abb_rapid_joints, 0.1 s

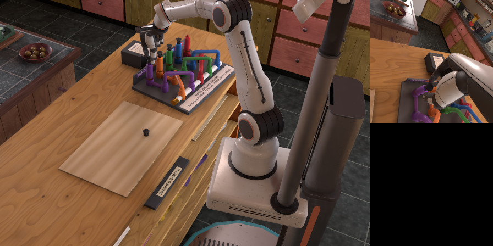R joints 43 29 91 -17 32 5, 574 -473 158, -5 5 -100, 64 -76 -7, 17, tips 21 39 177, 22 94 178, 9 61 96, -14 57 87, -30 55 79. Torso joints 575. Base. Camera 84 1125 1234, 15 -74 -65, -97 -23 5
MoveAbsJ [43.1,28.6,90.9,-16.8,32.2,4.9], vmax, fine, tool0;
g_MoveTo 16.7;
Set_thumb [21.3,39.3,176.6];
Set_index [21.7,93.8,178.2];
Set_middle [9.3,60.9,96.4];
Set_ring [-13.8,57.3,87.1];
Set_little [-30.4,55.5,78.7];
Set_torso [574.8];
Set_base [0.0,0.0,0.0];

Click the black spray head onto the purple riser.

MoveAbsJ [43.2,27.5,91.9,-16.0,30.9,4.4], vmax, fine, tool0;
g_MoveTo 17.8;
Set_thumb [21.5,39.0,176.6];
Set_index [21.5,93.2,178.2];
Set_middle [8.8,62.1,102.6];
Set_ring [-13.8,57.5,90.3];
Set_little [-29.8,55.8,80.1];
